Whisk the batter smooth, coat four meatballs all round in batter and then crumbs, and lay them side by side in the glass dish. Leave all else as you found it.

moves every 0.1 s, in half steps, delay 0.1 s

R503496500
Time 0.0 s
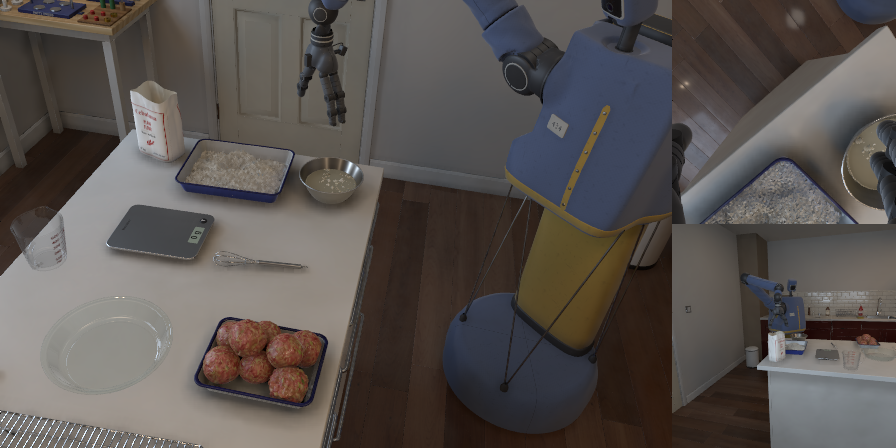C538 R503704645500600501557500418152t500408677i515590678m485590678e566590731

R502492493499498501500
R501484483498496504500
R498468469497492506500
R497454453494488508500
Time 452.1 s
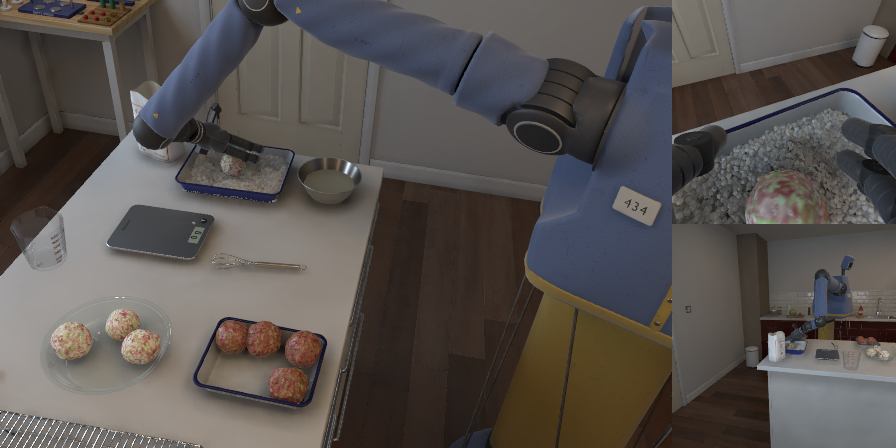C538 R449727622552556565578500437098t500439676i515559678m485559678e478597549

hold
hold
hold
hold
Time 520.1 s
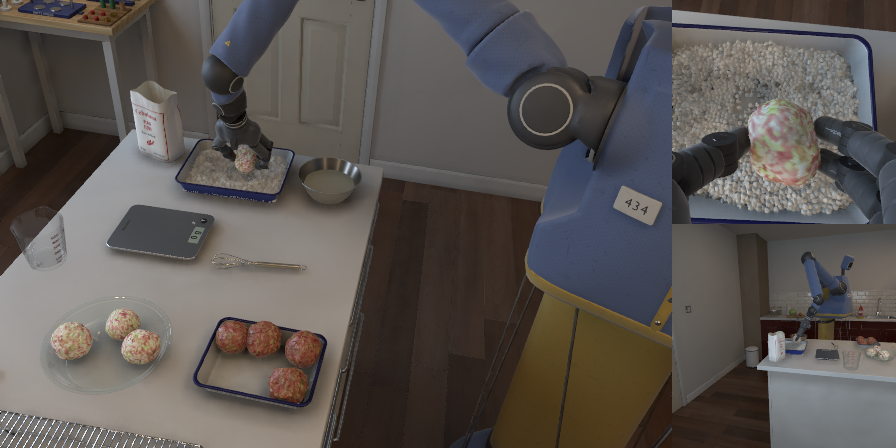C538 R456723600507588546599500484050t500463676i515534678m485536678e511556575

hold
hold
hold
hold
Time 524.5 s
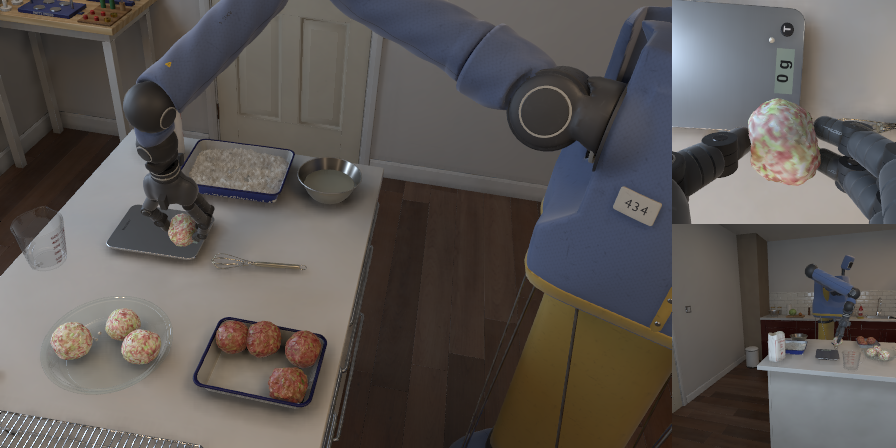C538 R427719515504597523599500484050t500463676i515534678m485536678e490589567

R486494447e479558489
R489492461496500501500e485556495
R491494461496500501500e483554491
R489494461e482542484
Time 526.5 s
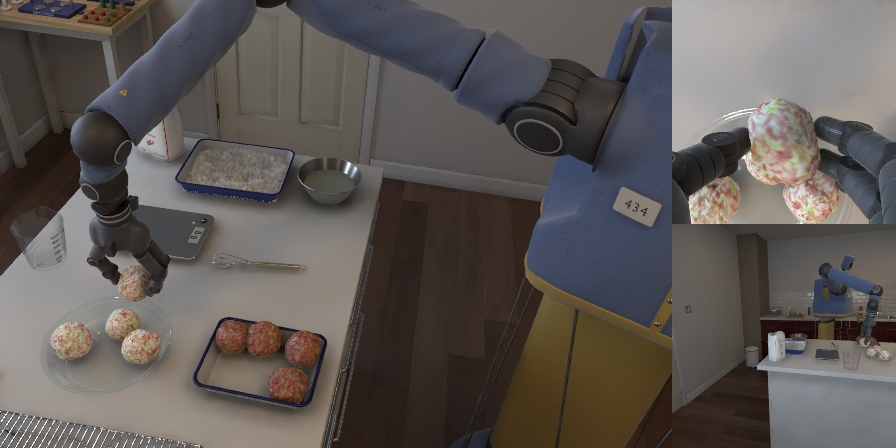C538 R413718473502599511599500484050t500463676i515534678m485536678e476582536

R470490403490500504500
R466492393489500502500
R466494395489500502500
R469494405489500502500
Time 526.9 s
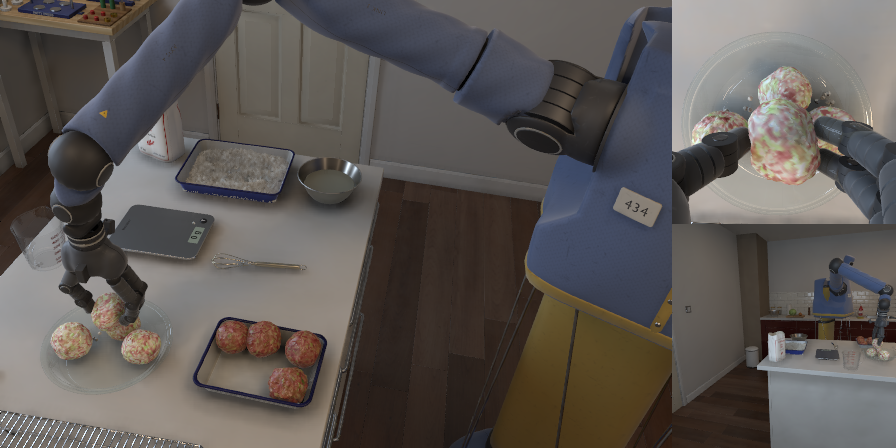C538 R405717450501600505599500484050t500463676i515534678m485536678e472577517

R476492424491500503500
R483490450494500503500
R493492471494500503500
hold
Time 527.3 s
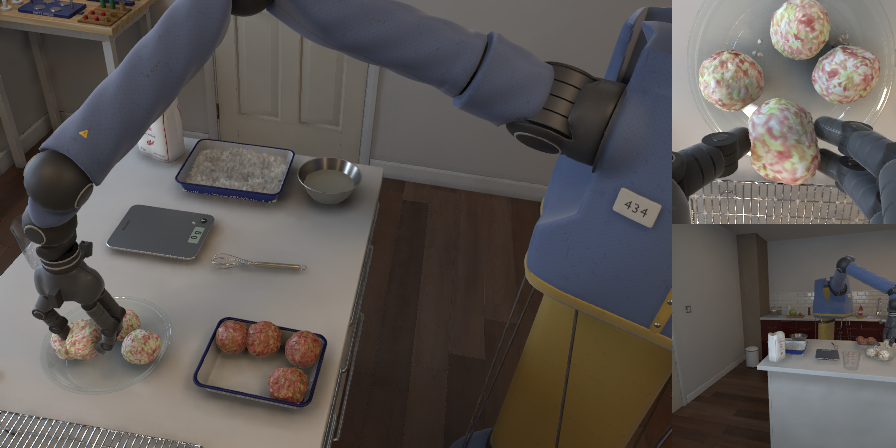C538 R401717438500600501599500484050t500463676i515534678m485536678e471577508

hold
hold
hold
hold
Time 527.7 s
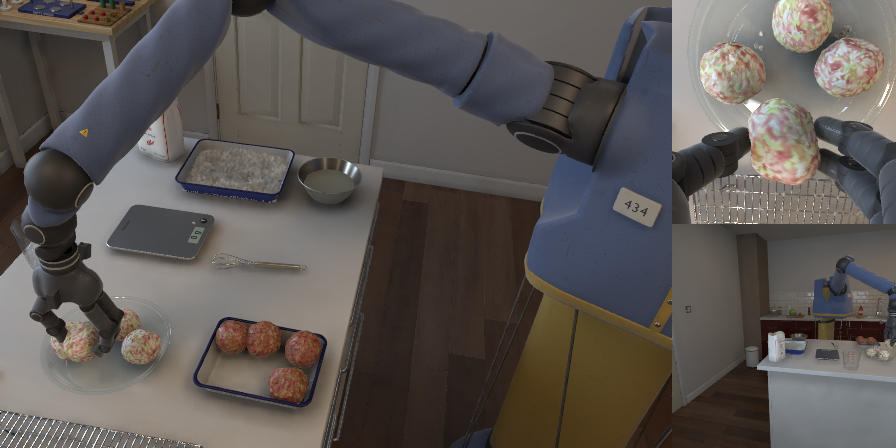C538 R401717438500600500599500484050t500463676i515534678m485536678e471577508

hold
R506494503
R505494506
hold
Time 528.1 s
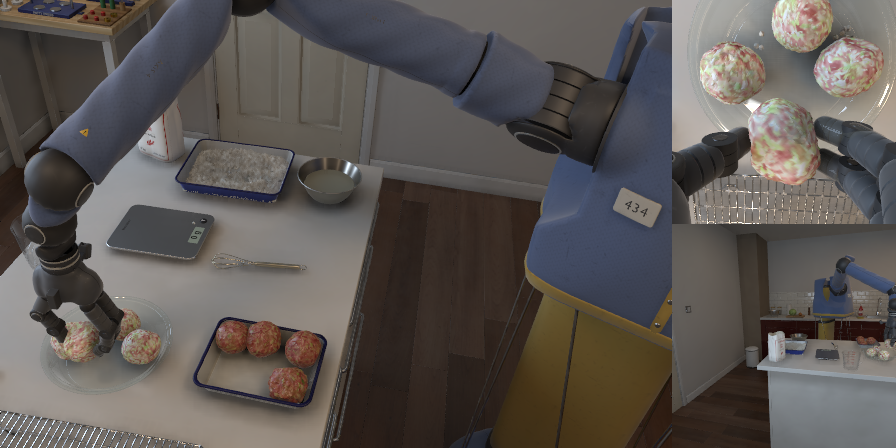C538 R401717438500600500599500484050t500463676i515534678m485536678e471577509

hold
hold
hold
hold
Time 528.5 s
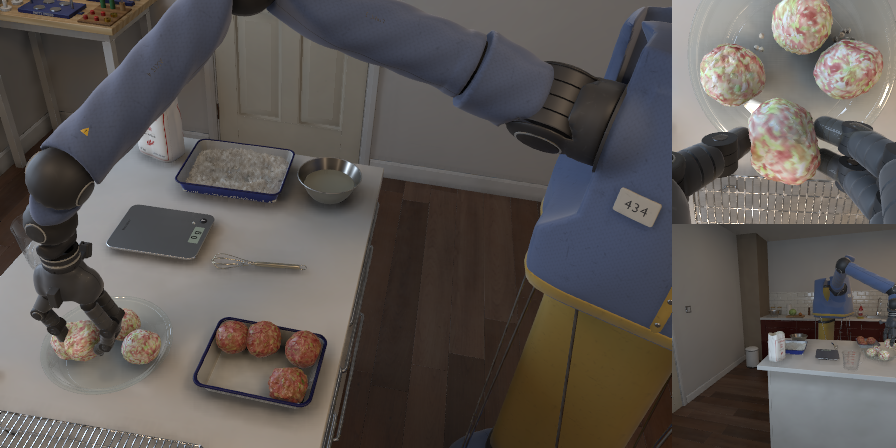C538 R401717438500600500599500484050t500463676i515534678m485536678e471577509

hold
hold
hold
hold
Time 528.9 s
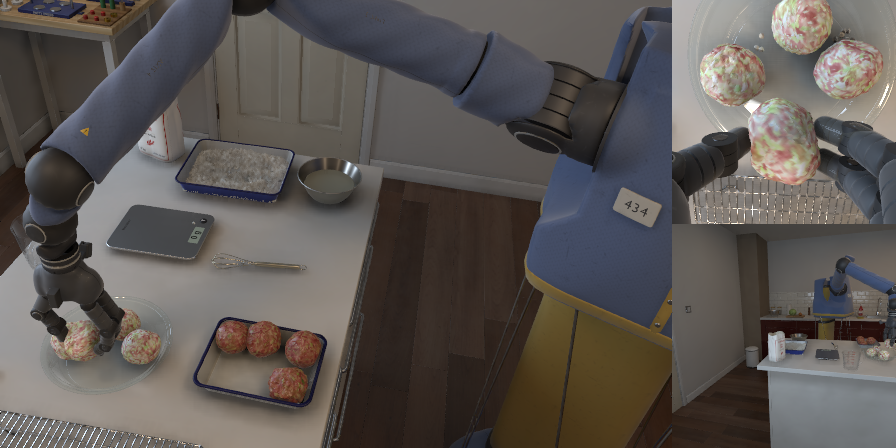C538 R401717438500600500599500484050t500463676i515534678m485536678e471577509

hold
hold
hold
hold
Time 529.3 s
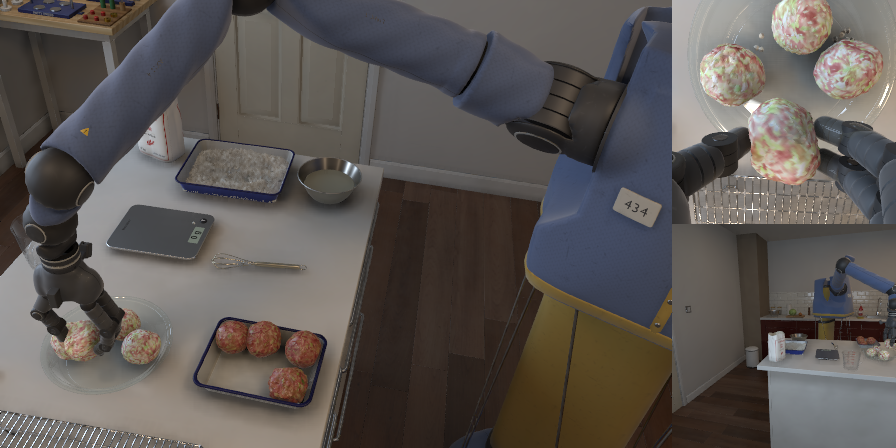C538 R401717438500600500599500484050t500463676i515534678m485536678e471577509

hold
hold
hold
hold
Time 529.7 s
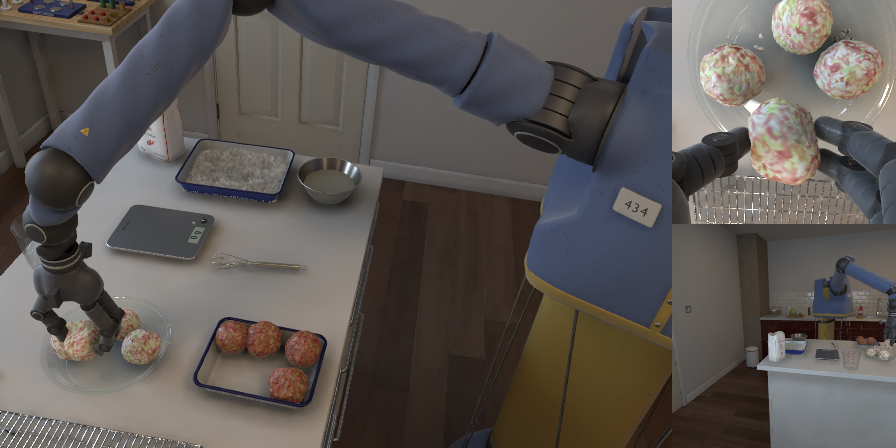C538 R401717438500600500599500484050t500463676i515534678m485536678e471577509

hold
hold
hold
hold
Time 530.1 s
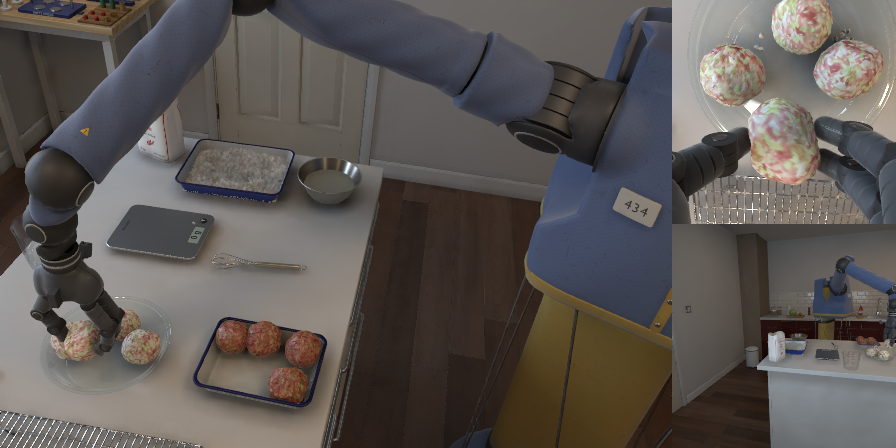C538 R401717438500600500599500484050t500463676i515534678m485536678e471577509

hold
hold
hold
hold
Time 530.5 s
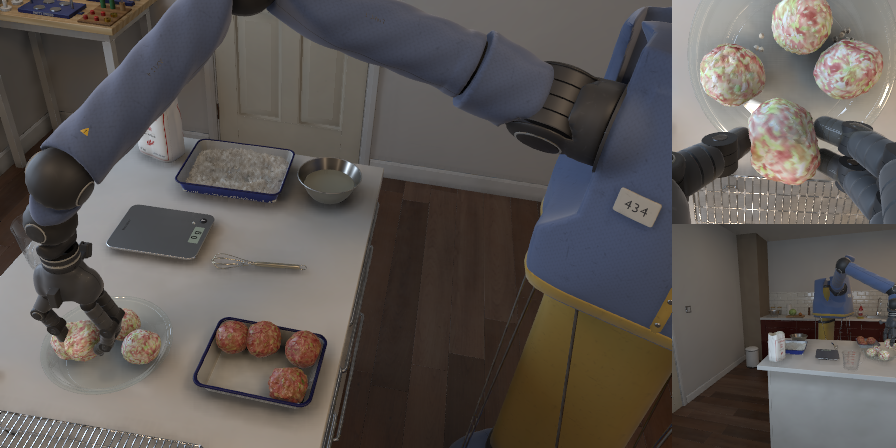C538 R401717438500600500599500484050t500463676i515534678m485536678e471577509

hold
hold
hold
hold
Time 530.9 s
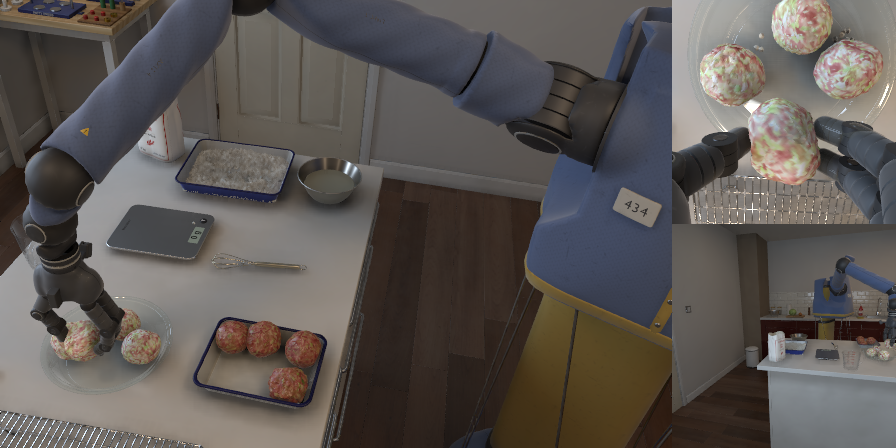C538 R401717438500600500599500484050t500463676i515534678m485536678e471577509

hold
hold
hold
hold
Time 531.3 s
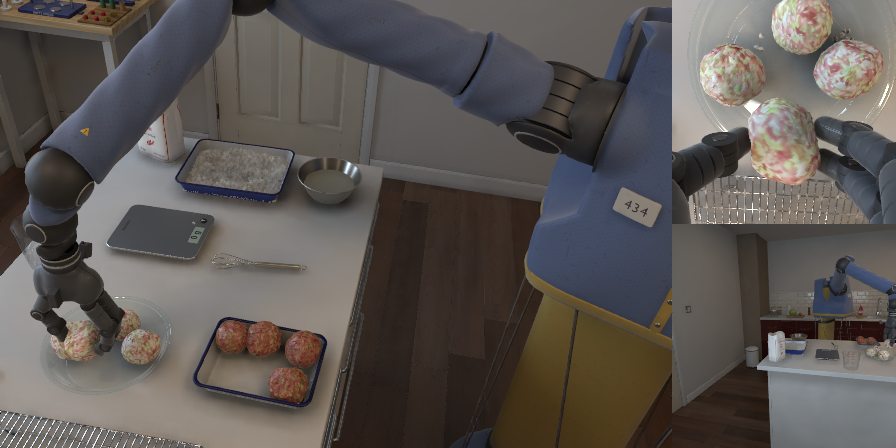C538 R401717438500600500599500484050t500463676i515534678m485536678e471577509

hold
hold
hold
hold
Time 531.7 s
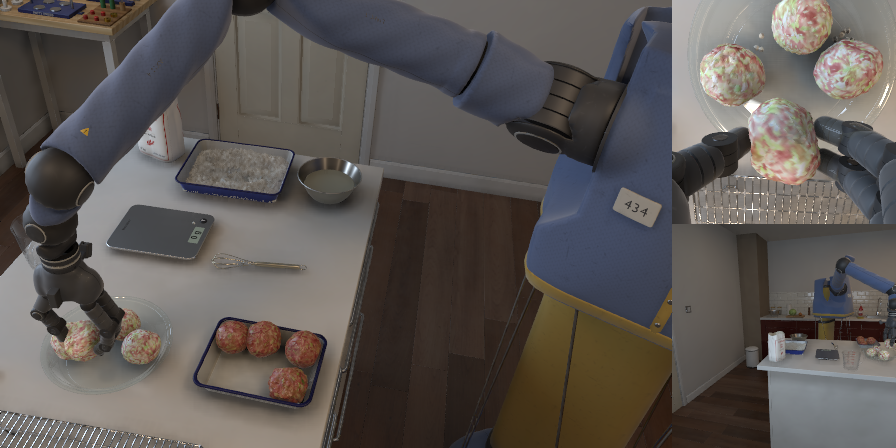C538 R401717438500600500599500484050t500463676i515534678m485536678e471577509

hold
hold
hold
hold
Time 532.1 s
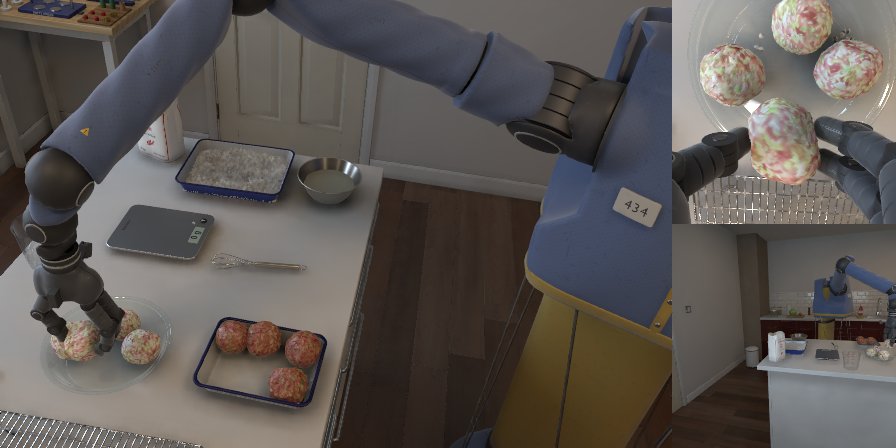C538 R401717438500600500599500484050t500463676i515534678m485536678e471577509

hold
hold
hold
R506504500
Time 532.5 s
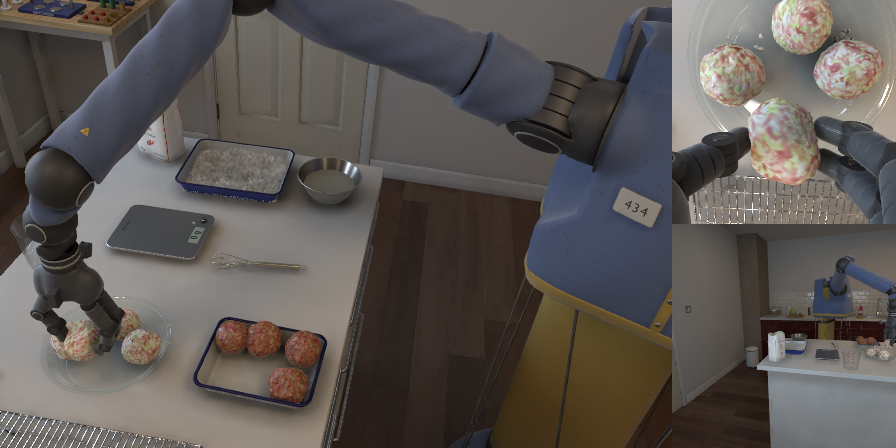C538 R401717438500600500599500484050t500463676i515534678m485536678e471577509

R506518500
R506536500
R506548500
R506552500500500500500
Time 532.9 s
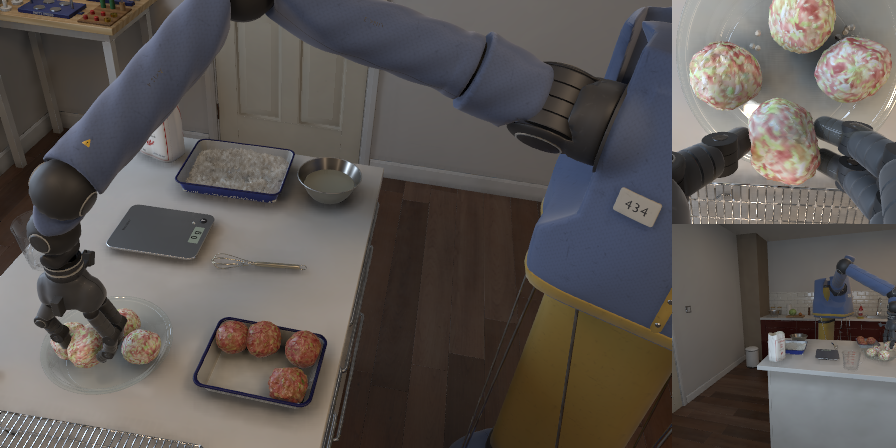C538 R402725438500600500599500484050t500463676i515534678m485536678e469581507

R506546500
R504534499
R506524500
R504514502
